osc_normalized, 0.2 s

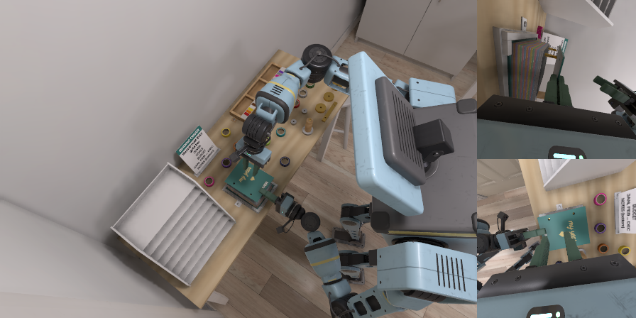R 545 -41 214, 11 23 -97, 91 -42 0, 30. L 499 -11 87, 91 -42 1, 0 2 100, 2. Base. Camera 417 404 1224, 16 -42 -89, -98 -18 -9

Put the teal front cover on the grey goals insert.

[0.000, 0.000, 0.000, 0.000, 0.000, 0.000, 0.46, 0.003, 0.012, -0.031, 0.000, 0.000, 0.000, 0.95, 0.000, 0.000, 0.000]
